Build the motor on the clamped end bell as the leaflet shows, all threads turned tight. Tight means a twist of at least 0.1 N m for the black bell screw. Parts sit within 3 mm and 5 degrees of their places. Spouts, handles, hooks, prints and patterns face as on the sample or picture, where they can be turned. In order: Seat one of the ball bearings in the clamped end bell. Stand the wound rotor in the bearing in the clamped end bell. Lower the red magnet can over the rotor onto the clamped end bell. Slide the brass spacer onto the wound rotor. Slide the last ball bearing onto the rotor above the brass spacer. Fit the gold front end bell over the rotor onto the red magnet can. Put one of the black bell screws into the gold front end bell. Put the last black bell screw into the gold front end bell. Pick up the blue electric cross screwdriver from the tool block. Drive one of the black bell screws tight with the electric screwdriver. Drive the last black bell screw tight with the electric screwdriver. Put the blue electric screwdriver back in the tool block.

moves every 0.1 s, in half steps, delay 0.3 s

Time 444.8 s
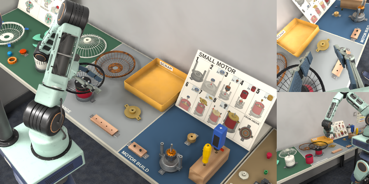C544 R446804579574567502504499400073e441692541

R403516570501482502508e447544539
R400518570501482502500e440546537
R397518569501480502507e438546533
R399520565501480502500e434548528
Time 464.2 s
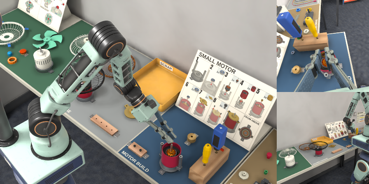C544 R530811502564566460447500415013e477684495

R500508500
hold
hold
R500514500
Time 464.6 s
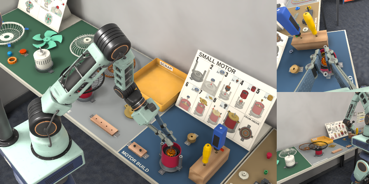C544 R530814503564566461447500415013e479687496

R502528499
R503538501
R501542502e531538510
R500536500e527534508
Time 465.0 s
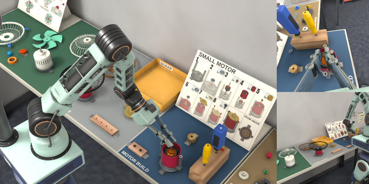C544 R530817502564566461447500415013e481690497

R500526500e519526506
R498514501
hold
hold
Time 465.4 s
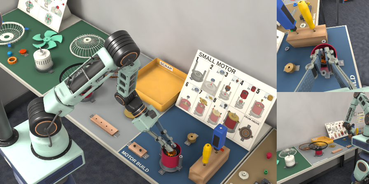C544 R530825503564566460447500415013e487696499

hold
R500500500500500500512
hold
hold
hold
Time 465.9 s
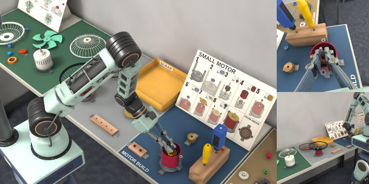C544 R530826503564566461447500415018e487697499

hold
hold
R495486503
R488468508499502498500
R485448513499504498500
